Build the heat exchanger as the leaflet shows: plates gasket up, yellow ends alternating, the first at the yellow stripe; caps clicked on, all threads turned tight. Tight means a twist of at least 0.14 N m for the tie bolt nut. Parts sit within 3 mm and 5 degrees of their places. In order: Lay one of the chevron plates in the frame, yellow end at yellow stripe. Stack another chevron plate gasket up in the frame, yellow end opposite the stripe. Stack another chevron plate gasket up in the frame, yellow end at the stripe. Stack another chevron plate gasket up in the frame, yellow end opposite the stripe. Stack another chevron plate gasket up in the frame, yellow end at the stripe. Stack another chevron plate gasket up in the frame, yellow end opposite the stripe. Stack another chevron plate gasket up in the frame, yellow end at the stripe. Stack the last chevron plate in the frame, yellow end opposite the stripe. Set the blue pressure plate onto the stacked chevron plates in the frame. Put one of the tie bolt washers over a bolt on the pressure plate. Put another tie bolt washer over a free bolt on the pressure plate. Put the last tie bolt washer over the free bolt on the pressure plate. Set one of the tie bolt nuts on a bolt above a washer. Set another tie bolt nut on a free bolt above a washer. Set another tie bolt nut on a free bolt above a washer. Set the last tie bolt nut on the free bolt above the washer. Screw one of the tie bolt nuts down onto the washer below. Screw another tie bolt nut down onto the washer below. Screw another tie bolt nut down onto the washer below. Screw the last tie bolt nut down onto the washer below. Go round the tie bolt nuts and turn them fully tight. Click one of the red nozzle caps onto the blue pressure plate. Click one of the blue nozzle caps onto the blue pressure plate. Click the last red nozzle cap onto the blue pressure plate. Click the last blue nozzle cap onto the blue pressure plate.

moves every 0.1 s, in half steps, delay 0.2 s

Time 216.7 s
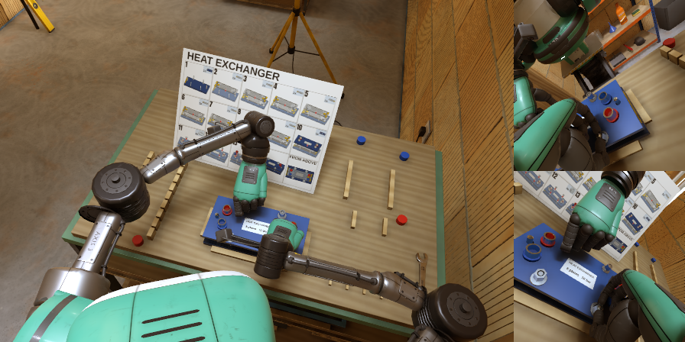C554 R519711346500600501534499594002t517534606i518558608m507545563r490542556l478542551e592675297 L501712373500600500519500598002t518465606i518442608m507455563r490458556l478458551e440664352

R500500498500490500500t499499500i500501500m500499501r500499501 L492500500500490500500t500501500i498499500r500501501l500501501
R500500498500486500500t499498500i500502500 L494500501500484500500t502502500i494497500
R500500500500470500500t500497500i500502500 L498500500500470500500t502502500i498497500
R502500500498440502500t500497500i500503500e538490447 L502500500500442500500t501503501i499497500
R500500500500416502500t500495501i499506500m500500503r500499502l501500501 L500500502500418500500t500506501i498494500m500501503r500500502l501500501
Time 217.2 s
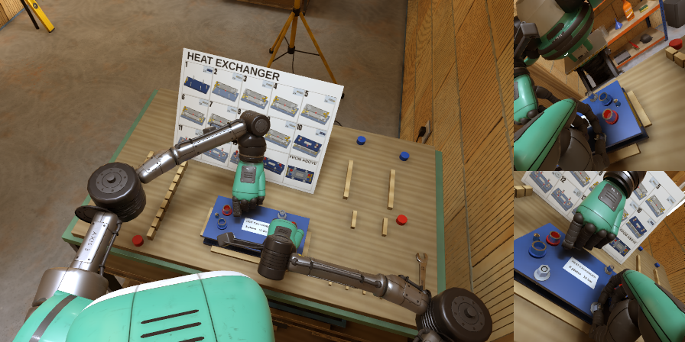C554 R519711346500600501526499597004t517533606i518560608m507544563r490542557l478541552e593675296 L500712373500600500510500599004t517467606i519441608m507455563r490459557l478459552e438664352

R500498502502408502500t500498500i499505500m500500506r500498503l501499504 L500500502500406500500t500505500m500501506e407502496
R498498502502406502500t501505500i501494500m500500510r500499509l501498508 L500500502500404500500t500494499i500506499m500501511r500501509l501502508
R498498502500404502500t501505500i501494500 L499498504500404498500t500494499i501506499
R498498502502420502500t501505500i501494500 L499498504500420498500i501506500e423494486
R500498502502458502500t500503500i500500499 L499498504500456498500t500498500i500500499
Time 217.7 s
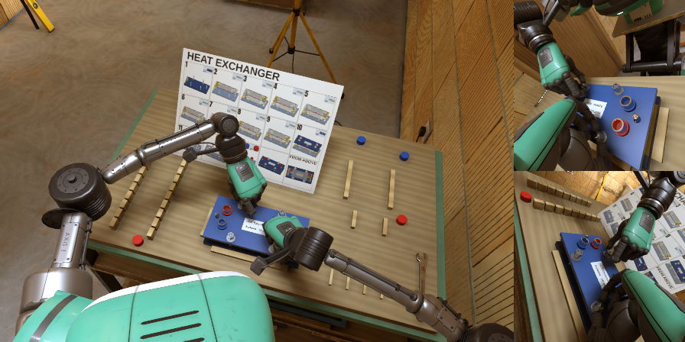C554 R519711346501600500445500583004t518533607i518560609m507544573r490540565l479539559e603674279 L500712373499600500433499574004t518467606i518440608m507457573r490460565l479461558e415666351

L500500502500488498500i500500499
R500500500500502502500t500502497i501492496m500500499r500500499l500500499 L500500502500502500500t500501500i500502499
Rt501509493i503485492m500500497r500500497l500500497 L500500502500504500500t500497497i501508497m500500499r500500499l500500499
R500500500500506500500t502516489i504480487l501500497 L500498500500506500500t501489493i503515492m500500497r500500497l500500497
R500498498500514500500t502517490m500500497r500500497 L500500500500518500500t502482489i504520487l501500497
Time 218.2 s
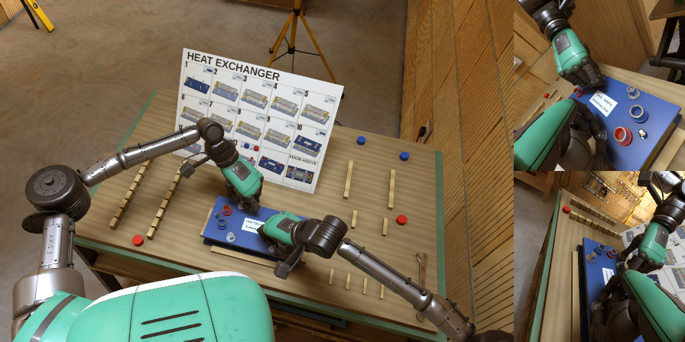C554 R519711346499600501431499572002t518535606i518559608m507544573r490540566l479539559e603674278 L500712374499600500421499561003t518466606i518439608m507456574r490460566l479461560e410665350

R500498498500530500500t501518489i503480487m500500497r500500497l501501497 L500500500500546500500t502484491m500500497r500500497
R500498498498544500500t502518489m500500497 L498500498500572500500t502483490i504521486m500500497r500500497l501499497e569502513
R502500498498550500500m500500497r500500497 L499500496500582500500m500500497
R502500498500550498500m500500497r500500497l500500498e492494519 L499500496500584500500m500500497r500500497
R502500498500552498500 L497500493500584500500m500500497r500500497l500500498
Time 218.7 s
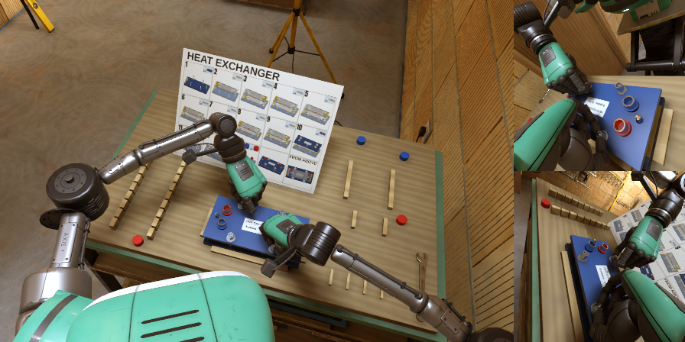C554 R519711346499600500454499589001t517535606i519558608m507544568r491540561l479540555e603674280 L501712374500600500455500589001t519464605i518441609m507456569r490460561l479460555e423665352

R500500498500544500500m500500497r499501497l500500498 L497500495500572500500
R500500498500524500500 L497500495502540502500m500500497r500499497l500500498
L497502497502514502500
Rt504519488i504480486m500501498r500501499l500501499
Lm500499498r500499499l500499499
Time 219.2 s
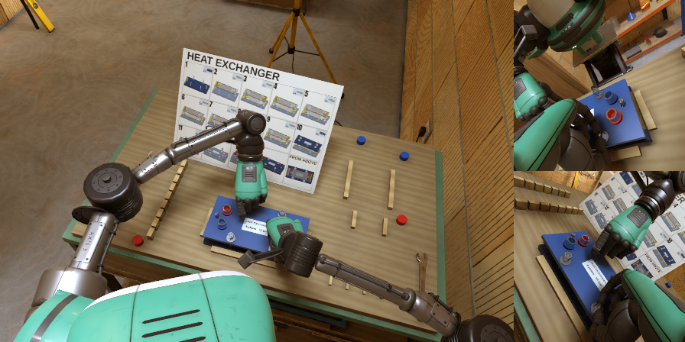C554 R519711346499600501481499598001t517534606i519558609m507544564r490541557l479540552e601674284 L501712373500600501502499600001t519465606i518442609m507456565r490459557l479460552e436665352

R500500498498510500500 L497502497500506500500
R500500498498530498500r500502499l500501499 L497502497500524500500e513492497
R500500498500548498500 L497502497500534500500r499499499l500499499
R500500498500556498500 L497502497500522500500
R500498498500548500500
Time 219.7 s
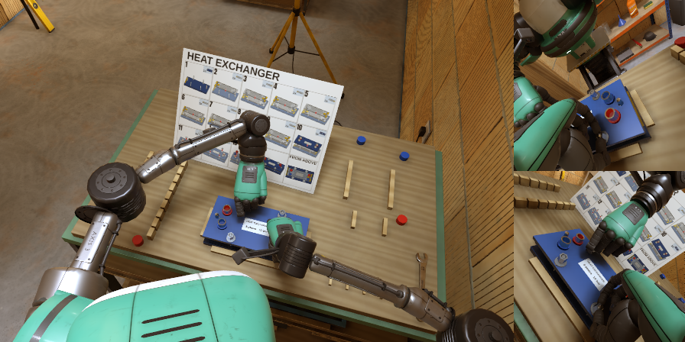C554 R519711346500600501495499600002t517534606i519558609m507545563r490542556l478541551e599674286 L501712373500600500513500599002t519465606i518442609m507455563r490458557l478459552e438665352

R500498498498528500500
Re494492509
hold
hold
L496502499502496500500t501488494i503513492
